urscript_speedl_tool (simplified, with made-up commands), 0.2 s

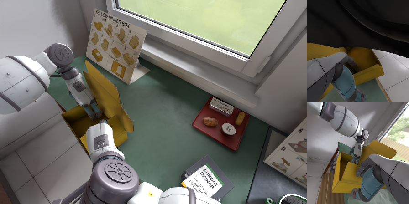R -135 467 203, -9 95 29, -32 -30 90, 46, tips 21 25 153, 29 87 153, 6 95 154. L -275 550 405, -8 99 7, -79 -11 60, 76, tips 21 -9 153, 30 -106 154, 6 -106 154. Base. Camera 1347, 4 76 65, 100 -6 0

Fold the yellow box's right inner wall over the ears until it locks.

right: speedl(in_tool([0.016, 0.074, 0.064, 0.64, 0.17, -0.74]), a=5)
right: rq_move(130)
right: set_thumb([0.000, 0.000, 0.000])
right: set_index([0.002, 0.019, 0.000])
right: set_middle([0.000, 0.000, 0.000])
left: speedl(in_tool([0.000, 0.000, 0.000, 0.00, 0.00, 0.00]), a=5)
left: rq_move(85)
left: set_thumb([0.000, 0.000, 0.000])
left: set_index([0.000, 0.000, 0.000])
left: set_middle([0.000, 0.000, 0.000])
set_base([0.000, 0.000, 0.00])
